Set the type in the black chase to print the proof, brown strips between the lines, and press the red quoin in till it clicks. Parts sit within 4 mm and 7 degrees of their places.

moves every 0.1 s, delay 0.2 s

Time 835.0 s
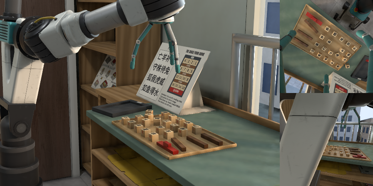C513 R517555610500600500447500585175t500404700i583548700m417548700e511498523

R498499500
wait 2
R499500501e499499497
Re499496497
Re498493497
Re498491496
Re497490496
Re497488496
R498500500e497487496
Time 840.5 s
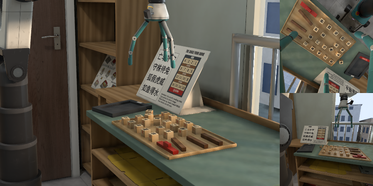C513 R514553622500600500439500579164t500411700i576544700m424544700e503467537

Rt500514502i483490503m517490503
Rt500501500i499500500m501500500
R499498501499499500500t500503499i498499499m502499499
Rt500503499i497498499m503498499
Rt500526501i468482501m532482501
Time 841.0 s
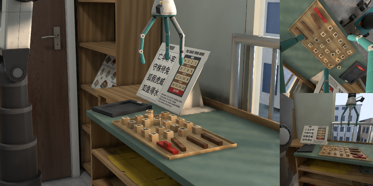C513 R519550611500600501427500568137t500424701i564537701m436537701e497471525

R498499500t500501500i499500500m501500500
Rt500492499i509505498m491505498
hold
R497498501
R497497501
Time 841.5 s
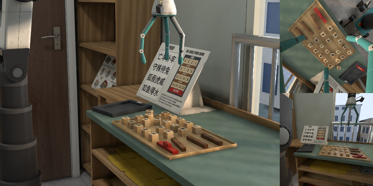C513 R519550611500600500426500568132t500426700i562536700m438536700e497470526

hold
hold
hold
R501502499500498500500t500503500i497498500m503498500
R505505498500495500500t500508500i492496500m508496500
R509511497500490500500t500512500i489494500m511494500
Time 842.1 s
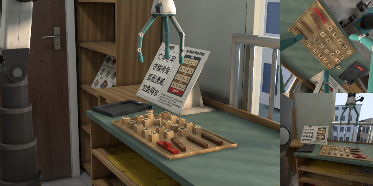C513 R519549611500600500426500568139t500424699i566538699m434538699e497470526

R513515497500487500500t500512500i489493500m511493500
R515518496500485500500t500512500i489493500m511493500
R516520496500485499500t500512500i489493500m511493500e500503499
R516521496500485499500t500512500i489494500m511494500e501503501
R515521496500485499500t500512500i489494500m511494500
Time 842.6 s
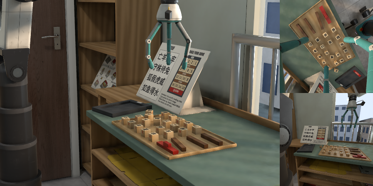C513 R524555610499600500417499555104t500441699i550529699m450529699e497472526

R515522496500485500500t500512500i489494500m511494500
R515522495500485500500t500512500i490494500m510494500
R516523496500485499500t500512500i490494500m510494500
R516523496500485499500t500512500i490494500m510494500
R516523496500485499500t500504499i495497499m505497499
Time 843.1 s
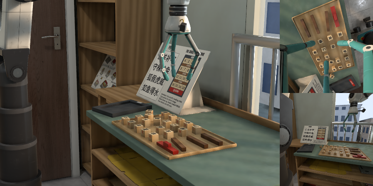C513 R531565608499600500407499536065t500461699i534519699m466519699e498474527

R516523496500485500500t500520495i475486493m525486493
R516523496500485500500t500503500i498499500m502499500
R515523495500485500500t500511498i487493497m513493497
R515524496501484499500t500493503i510506504m490506504
R515524496501484499500
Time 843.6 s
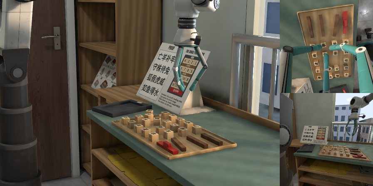C513 R538575606499600500401499515028t500477698i517510697m483510697e500477530

R516524496500485499500
R516524496500485499500
R516525496500485499500
R515525495500485499500
R516525496500485499500e507509512
